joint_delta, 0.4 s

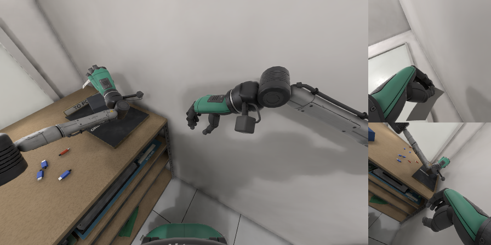R joints 59 56 -53 132 73 -62 9, 393 -47 1017, 6 12 -99, 50 86 14, 26, tips 15 26 125, 21 67 125, 4 67 125, -12 68 122, -28 70 109. L joints 66 42 -82 74 -48 -83 114, 690 374 1046, 76 63 -18, -14 -11 -98, 0, tips 15 -42 124, 21 -54 125, 4 -52 126, -12 -50 121, -27 -50 109. Torso joints 279. Base. Head 0 42. Camera 122 0 1333, 68 0 -73, 0 -100 0

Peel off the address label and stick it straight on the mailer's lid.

R500500500501500500500501t500500500i500500500m500501500r500500500l500500500 L504577508639553561445500t501489496i499507497m500502498r500501500l500500500 B500500500
